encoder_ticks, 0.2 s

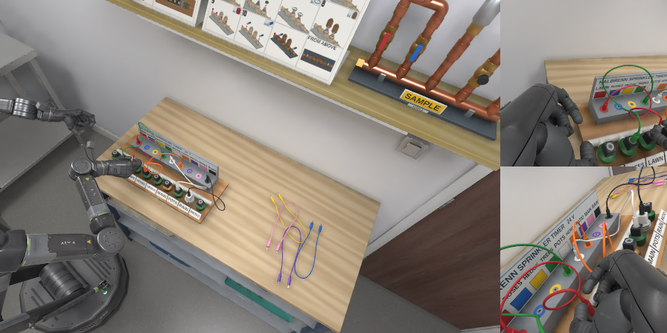R joints 46 25 -65 110 -12 -97 145, 542 -98 964, 75 32 -57, 39 -92 0, 5, tips 18 33 106, 18 61 108, 7 43 74, -10 40 66, -21 39 59. L joints 65 53 -66 122 46 -54 98, 485 89 1044, 13 -69 -72, -98 -18 -1, 14, tips 17 -27 106, 17 -67 107, 6 -44 74, -10 -40 66, -21 -39 60. Torso joints 331. Base. Camera 226 -860 2035, 49 28 -83, 63 -77 10
2568,2331,1308,3304,1916,943,3697,5,18,33,106,18,61,108,7,43,74,-10,40,66,-21,39,59,2783,2653,1298,3433,2566,1436,3161,14,17,-27,106,17,-67,107,6,-44,74,-10,-40,66,-21,-39,60,331,0,0,2048

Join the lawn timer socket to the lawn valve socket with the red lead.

2568,2329,1307,3302,1915,944,3698,0,17,37,106,18,56,108,7,43,74,-10,40,66,-21,39,60,2783,2653,1298,3433,2566,1436,3161,14,17,-26,106,17,-67,107,6,-44,74,-10,-40,66,-21,-39,59,331,0,0,2048
